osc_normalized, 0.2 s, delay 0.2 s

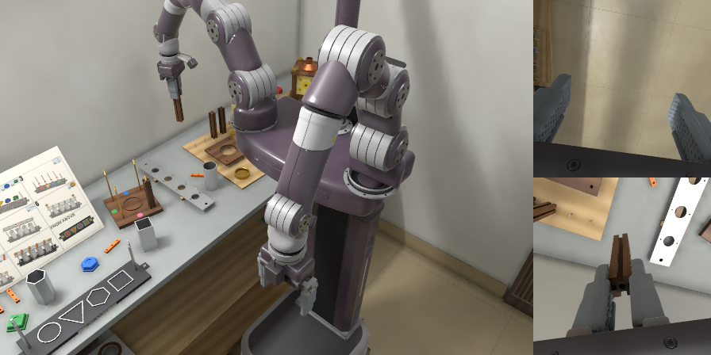R -6 -629 296, 0 0 -100, 90 44 0, 19. L 388 208 333, 0 0 -100, 0 100 0, 94. Base. Camera 817 556 1108, -56 -52 -65, -67 74 -1

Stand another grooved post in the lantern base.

[0.313, 0.064, 0.002, -0.002, -0.001, 0.342, 1.00, 0.000, 0.000, 0.000, 0.000, 0.000, 0.000, -1.00, 0.000, 0.000, 0.000]
